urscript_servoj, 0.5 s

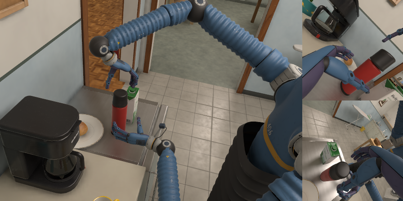R joints 114 22 -122 79 -56 109 12, 748 -167 259, 1 0 -100, -82 -57 0, 101, tips 15 -17 142, 23 100 142, 6 100 142, -11 100 137. L joints 39 27 -73 112 -41 -63 172, 683 -106 97, 64 -77 0, -77 -64 0, 111, tips 15 22 141, 23 -105 142, 6 -104 142, -10 -106 137. Torso joints 476. Camera 464 827 958, 10 -80 -60, -97 -21 12
servoj([1.9870, 0.3811, -2.1375, 1.3763, -0.9725, 1.9079, 0.2114]) # right
rq_move(33) # right
set_thumb([0.015, -0.017, 0.142]) # right
set_index([0.023, 0.100, 0.142]) # right
set_middle([0.006, 0.100, 0.142]) # right
set_ring([-0.011, 0.100, 0.137]) # right
servoj([0.6853, 0.4657, -1.2745, 1.9616, -0.7199, -1.0973, 2.9992]) # left
rq_move(10) # left
set_thumb([0.015, 0.022, 0.141]) # left
set_index([0.023, -0.105, 0.142]) # left
set_middle([0.006, -0.104, 0.142]) # left
set_ring([-0.010, -0.106, 0.137]) # left
set_torso([0.476])

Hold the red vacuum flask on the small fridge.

set_index([0.023, 0.099, 0.142]) # right
servoj([0.6060, 0.3700, -1.1583, 1.8727, -0.7475, -1.0035, 2.9206]) # left
rq_move(11) # left
set_thumb([0.015, 0.021, 0.141]) # left
set_ring([-0.010, -0.107, 0.137]) # left
